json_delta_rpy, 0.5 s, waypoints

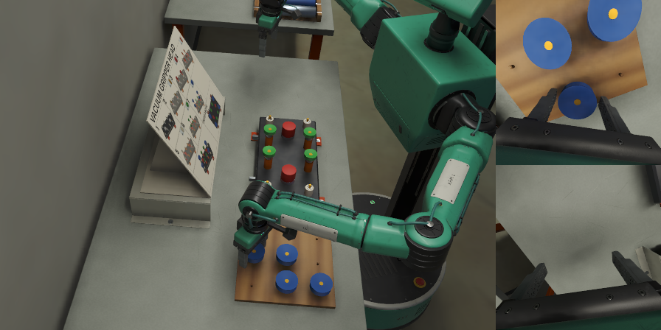R 402 -401 170, 0 0 -100, 61 79 0, 110. L 662 306 31, -1 1 -100, 81 59 0, 70. Base. Camera 945 1016 1151, -23 -65 -72, -96 28 5

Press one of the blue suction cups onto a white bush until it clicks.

{"right": {"position": {"x": -0.2, "y": 0.0, "z": 0.0}}, "left": {"position": {"x": -1.3, "y": -0.4, "z": -3.4}, "rotation": {"roll": 0.0, "pitch": -0.1, "yaw": 0.0}, "grip": 0.42}, "base": {"forward": 0.0, "left": -0.1, "turn_left": 0.0}}
